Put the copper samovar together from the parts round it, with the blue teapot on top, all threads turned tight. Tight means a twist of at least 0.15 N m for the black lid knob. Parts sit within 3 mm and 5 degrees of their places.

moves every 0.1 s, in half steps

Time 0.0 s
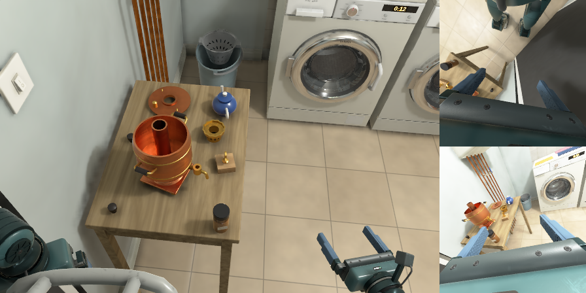C552 R573699341474526593596517523110e549729243 L432671299501600500408501461110e395590239

hold
hold
B500498501
B500496502
B500495503
B499493505
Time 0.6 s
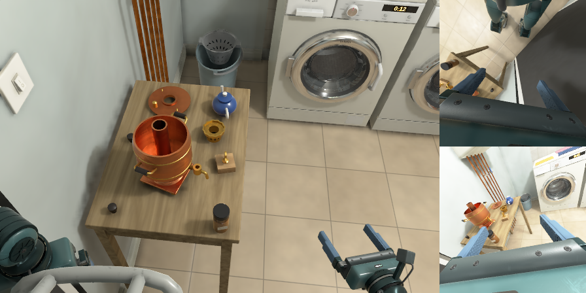C552 R574699342473526593596517523110e550729244 L433671299501600500408500460110e396590239

B499491506
B499489507
B499488507
B499486508
B499485510
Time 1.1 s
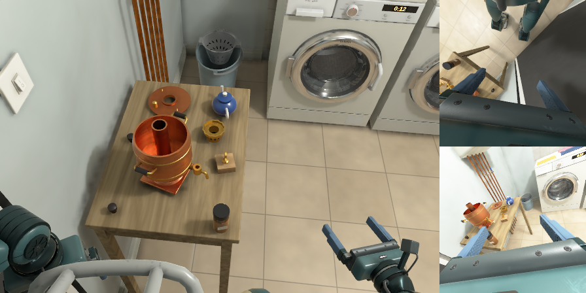C552 R577699347470526592595517526110e556729248 L437671300501600500409501458110e402590239

B499483511
B499481512
B499479513
B499478513
B499477514
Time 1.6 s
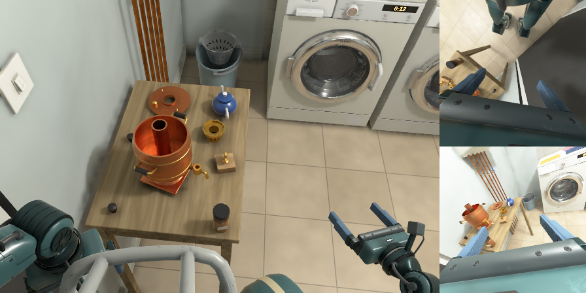C552 R582699356466526590594517531110e565729256 L445671303501600500412501453110e412590240

B498476515
B498474516
B498473517
B499471518
B499470519
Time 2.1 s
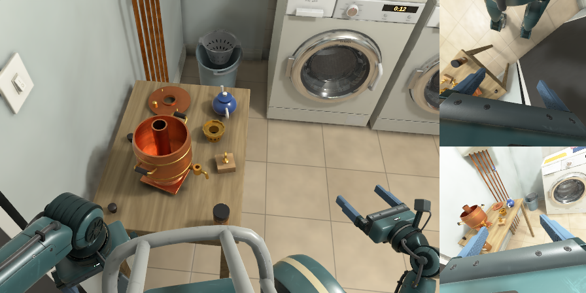C552 R588699368460526588592517537110e577729266 L455671306501600500415501448110e426590241

B498469520
B498468520
B498466521
B498465521
B498465522
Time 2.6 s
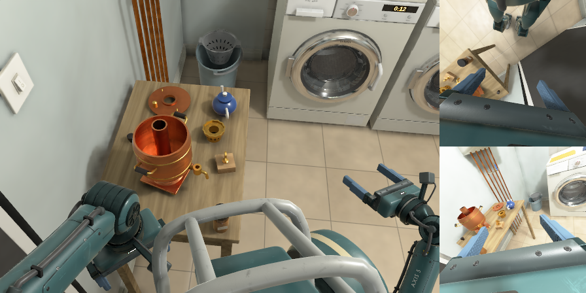C552 R595699384453526584588517544110e592729281 L467671311501600500419501441110e443590244

B498464522
B498463523
B498462523
B498462524
B498461525
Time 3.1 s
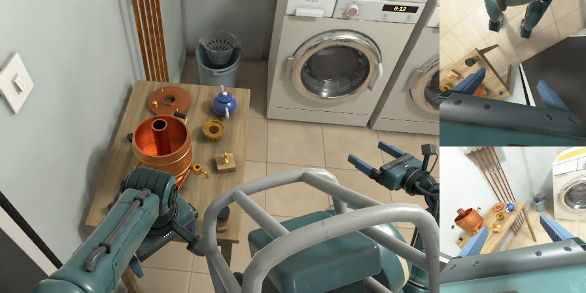C552 R601699402446526580584517551110e607729299 L479671318501600500425501434110e461590249

B498461525
B498460525
B498460525
B498460525
B498460525
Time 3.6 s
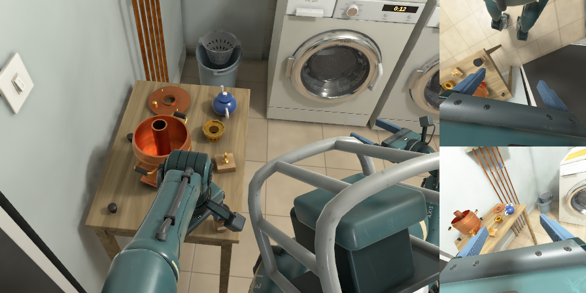C552 R605699421439526574579517559110e621729320 L492671326501600500431501427110e481590256

B498459525
B498459525
B498459526
B498459526
B498459525
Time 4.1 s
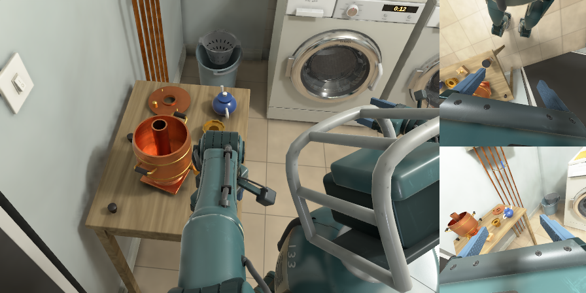C552 R607699442432526568573517567110e633729342 L504671336501600500439501421110e500590265

B498459525
B498460525
B498461525
B498461524
B498461524
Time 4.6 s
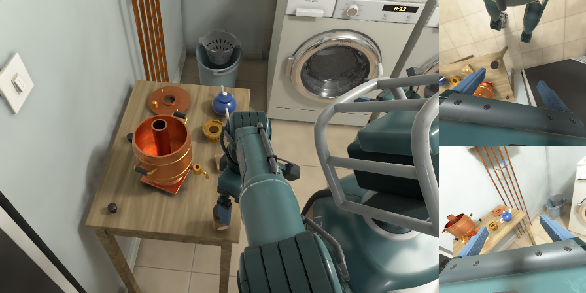C552 R608699462425526561566517573110e643729365 L515671347501600500447501415110e518590276

B498462523
B498462523
B498463523
B498464523
B498465522
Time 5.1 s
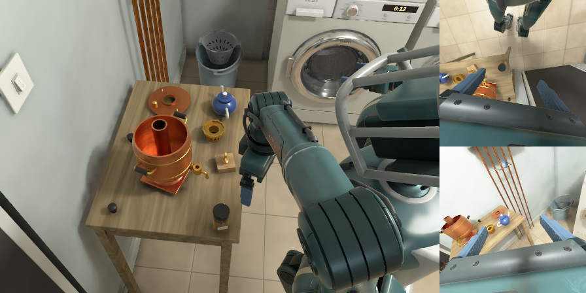C552 R607699480420526555559517579110e650729387 L525671358501600500454501411110e533590287

B498466521
B498467520
B498468520
B498469519
B499470519
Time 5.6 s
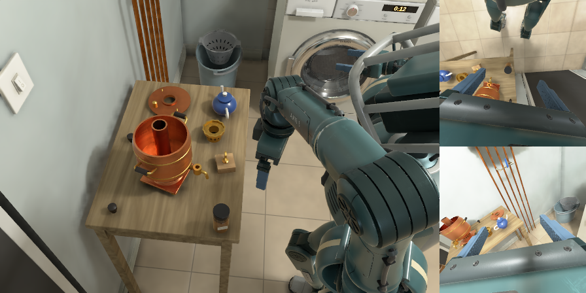C552 R605699496416526548553517583110e655729407 L532671368501600500461501408110e546590298

B499472518
B498473517
B498474516
B499475515
B499477514
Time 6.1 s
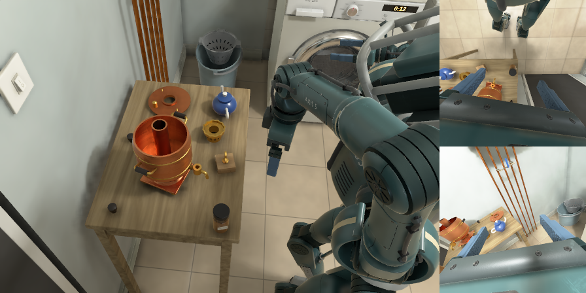C552 R602699509414526543548517586110e657729424 L537671377501600500467501406110e556590308

B499478514
B499480513
B499482512
B498483510
B498485509
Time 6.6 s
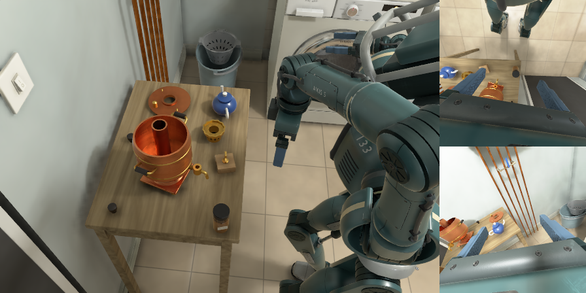C552 R599699518412526539544517588110e659729436 L541671383501600500471501404110e563590316

B499487508
B500488508
B500489507
B499491505
B499493504
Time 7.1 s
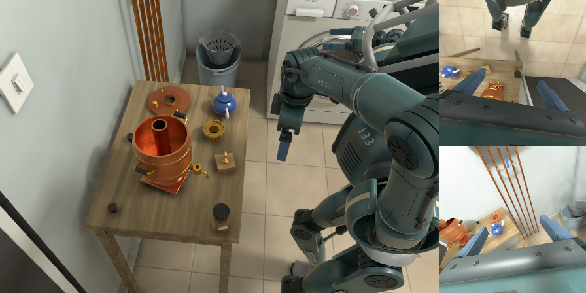C552 R598699524411526537542517589110e659729443 L543671387501600500474500404110e566590321

B500495503
B500497502
hold
hold
hold
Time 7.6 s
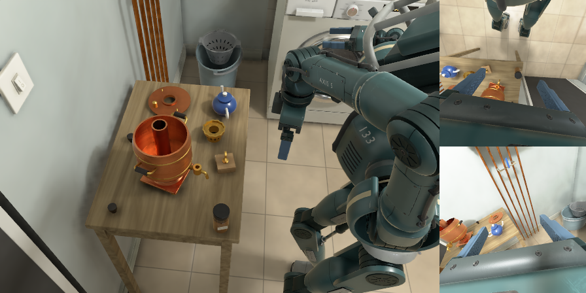C552 R597699524411526537541517590110e659729445 L543671387501600500474501403110e567590322

hold
hold
B502498500
B508492500
B515485500
B521479499
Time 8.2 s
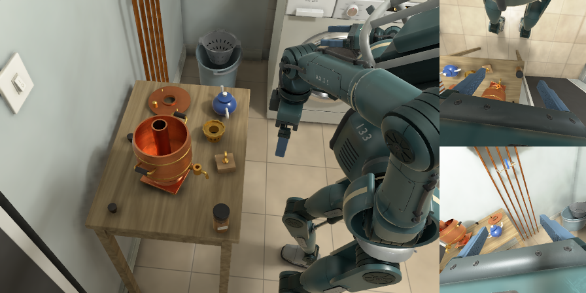C552 R595699528411526537541516590110e657729449 L541671391501600501474501403110e565589325

B526474499
B530470499
B533467500
B534466500
B533466499
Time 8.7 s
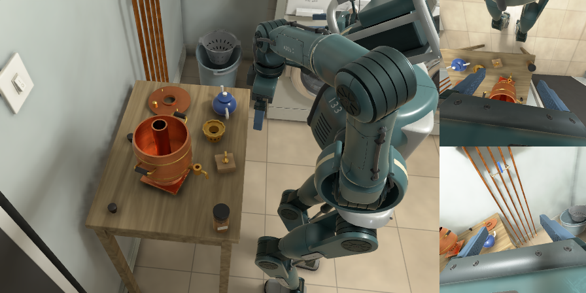C552 R584699549411526537542517589110e646729469 L529671412501600500474501404110e553590346

B531468499
B528472499
B523478500
B517483500
B510490500
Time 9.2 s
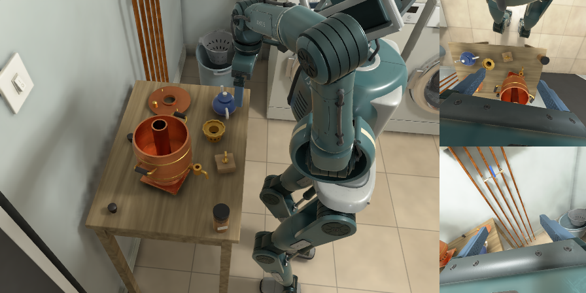C552 R574699566411526537542517589110e636729486 L519671429501600500474500404110e544590363

hold
hold
hold
hold
hold
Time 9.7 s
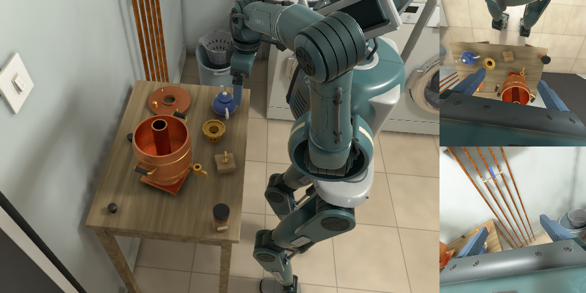C552 R574699567411526537542517589110e636729487 L519671430501600500474501404110e543590364

hold
hold
R488504496500500498467 L496504494498506500500
R472512489500498496500 L492508488496512500500e476508487
R453520481498498492500 L487512480494520500500e461514477
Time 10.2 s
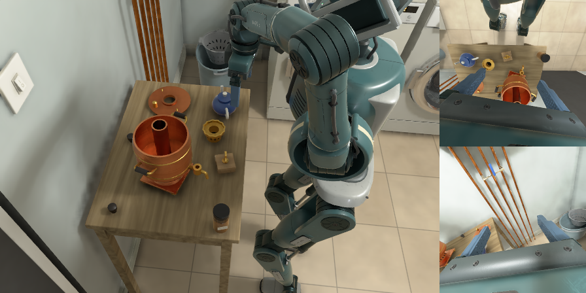C552 R570701565411528536541516590095e635730487 L518672428501600498468499405110e541590363

R437526472498496488500 L483514471494524500500e453520473
R423532466498494484500 L479518467492530500500e443528468
R415534463498494484500 L475520463490534500500e435536464
R411536463498496484500 L473520463490536500500e435540464
R409538461496496484500 L475520461490536502500e439544464
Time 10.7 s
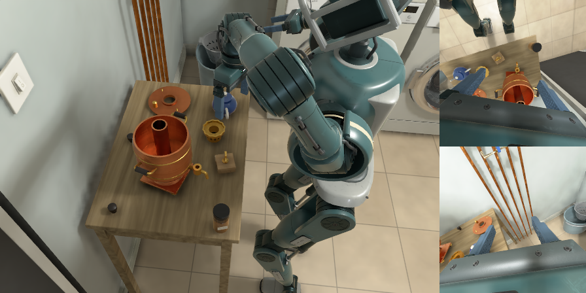C552 R547710556415541532539511591077e631732489 L511677419499600491441492420110e525599354

R411536461496494484500 L475520461490536502500e443548466
R411536463499494482500 L475520461490536500500e447550466
R411538463499494482500 L473520463490536500500e463540473
R413536461496494484500 L473520463490534502500
R413536461496494484500 L475520461490536502500
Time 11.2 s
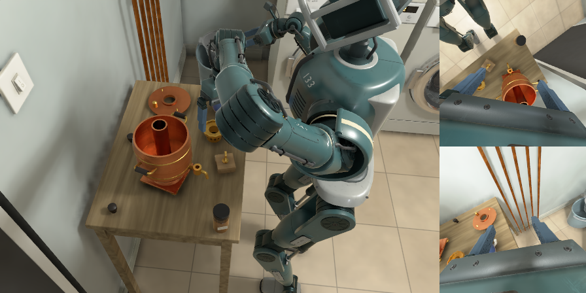C552 R523720545421555526536508593077e619736498 L504683408493598483418485445110e513610346

R413536461496494484500e425514528 L475520461490536500500
R409536461496494484500 L473522461490536500500
R409536459498494484500 L473520463488534502500
R413536461499494482500 L473520463490534502500
R413536461497494482500 L473520463490536500500
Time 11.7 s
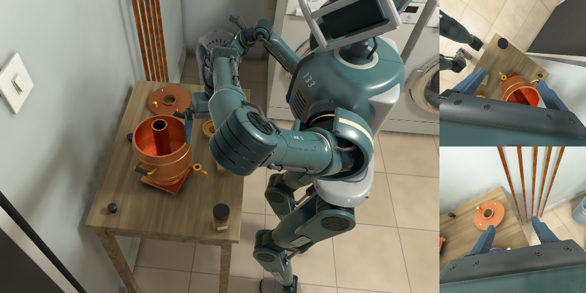C552 R499730535430568521532504595077e598738505 L497689398486596477404481477110e511616339

R411536459496494484500 L473520463490536500500e501518474
R409536459496494486500e425486528 L473520463490536502500e505516474
R411534459498494484500e431472548 L473518463490536502500
R413534461498494484500e427466546 L473518463490536500500
R411536459496494484500e421466528 L473520463490536500500
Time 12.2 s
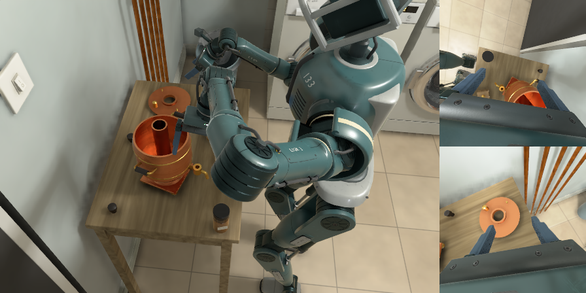C552 R475740524440578517528500596077e576733514 L489694388477594475403480513110e512622331

R411536457496494484500e417460524 L473522465490536502500e495546462
R413534457496492484500e417452526 L473520465490536502500e497550460
R421536462496494486500e423450522 L473520463490534500500e507540462
R445542472496496490500e448462514 L475520465490536500500e509546462
R468544483e476478509 L475520465490536502500e511548460
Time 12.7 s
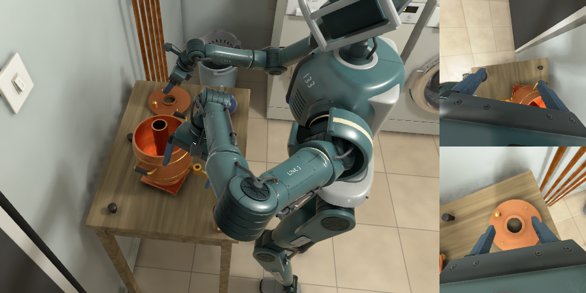C552 R456751516450586514524498597077e556721519 L482700378468592476413482546110e513634320

R486534492498498500500e494490508 L473520465490536502500e515548460
R496518498e500494508 L473518465490536502500e519550463
L473518465490536502500e523550465
R500502500 L473520465490536500500e527548465
L473520465490536500500e529546469
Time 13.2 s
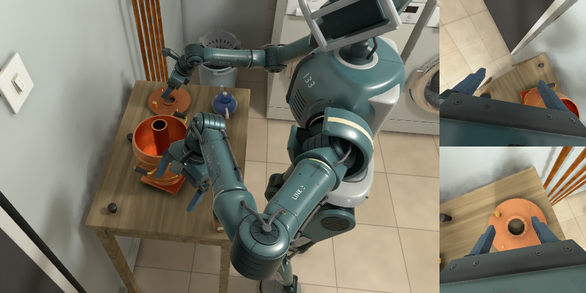C552 R455755516450586513523499597077e555720520 L474705369460589480434487574110e518647310

L473520465490536502500e533540471
L475520465490536502500e537536471
L475520467490536500500e537540471
L475520467490536500500e535540477
L475520467490534502500
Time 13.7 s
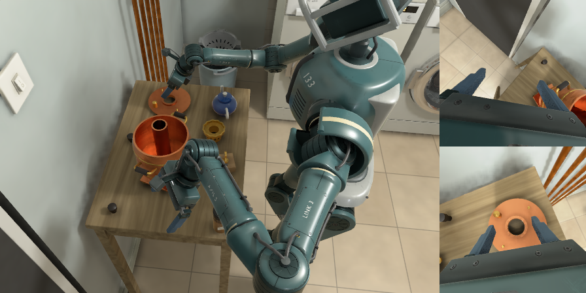C552 R455755516450586513523499597077e555720520 L467711360454588486463495593110e528658302

L477518471492532502500
L481516475492528500500
L485512480494522500500
L488508486496514502500
L494504492498508502500
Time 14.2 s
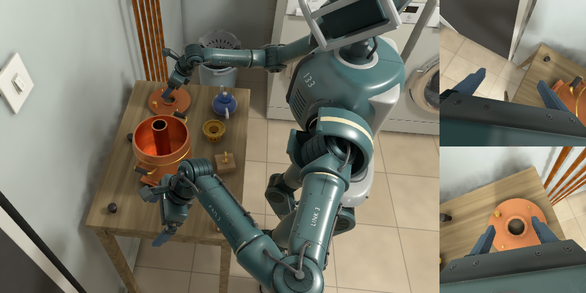C552 R455755515450586513523499597077e555720520 L463714354451586491482500598110e535663299

hold
hold
hold
R500512500500500498500
R498526502e498496506
R498540502e498492512
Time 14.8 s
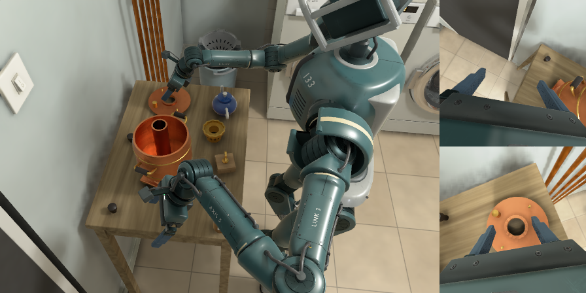C552 R455759516451586513523499597077e555719521 L463714354450586492483500599110e535663299

R498546502500502498500e500492512
R500540500e498494506
R500528500e500496504
R500518500
R500516500
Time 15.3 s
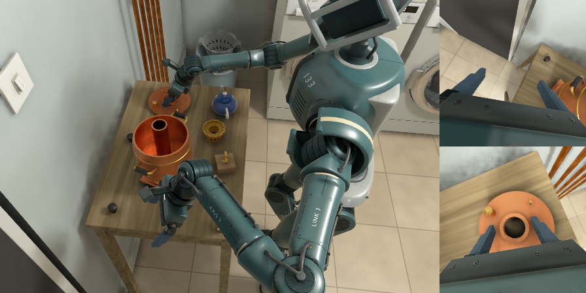C552 R455767516452586513524499597077e555718522 L463714354450586492483500599110e535663299

hold
hold
hold
R500500500500500500493
hold
R500500500500500500493
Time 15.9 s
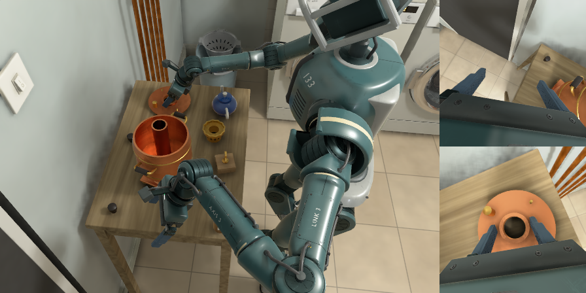C552 R455768516452586513524499597070e555718522 L463714354450586492483500599110e535663299

hold
R500500500500500500493
hold
hold
hold
R498500500500500500493
R498500500500500500504
hold
R500500500
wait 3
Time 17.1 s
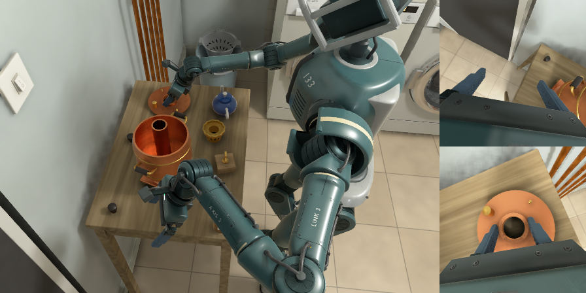C552 R454768516452587513524499597062e555718522 L463714354450586492483500599110e535663299

R500486500
R500470498500498502500
R498444490500490502500
R501430480500482500500
R501428470500472500500
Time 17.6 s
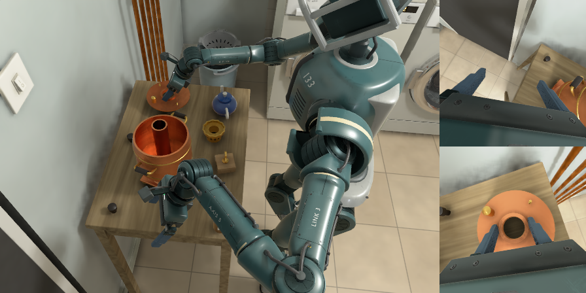C552 R455756513451587508515499599062e554716525 L463714354450586491483500599110e535663299

R501434464500466500500
R501436460500464502500
R501438460500464502500
R501440462500464500500
R501438460500462500500
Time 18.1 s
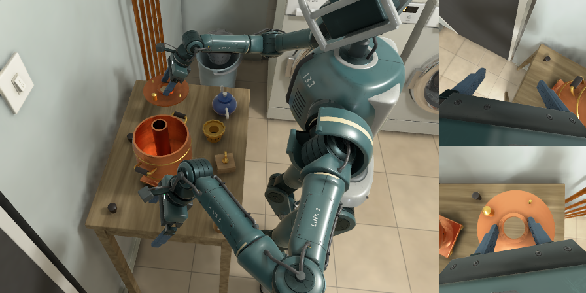C552 R455740502451587491480499598062e552710529 L463714354450586491483500599110e535663299

R503438460500464500500
R503438462500464500500
R503438460498464500500
R503438460498464502500
R503438462500464502500
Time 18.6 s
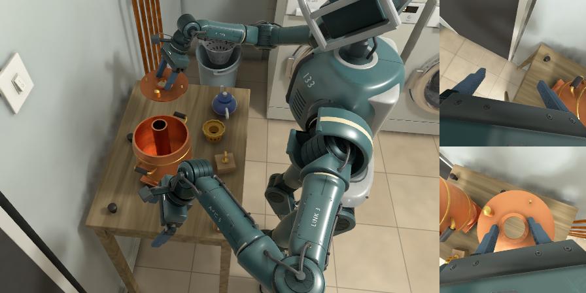C552 R455724492457586474448500586062e546703529 L463714354450586491483500599110e535663299

R505438462500464500500
R505440462500464500500
R505440460500464500500e468474483
R505444460500464500500
R505448456500464500500
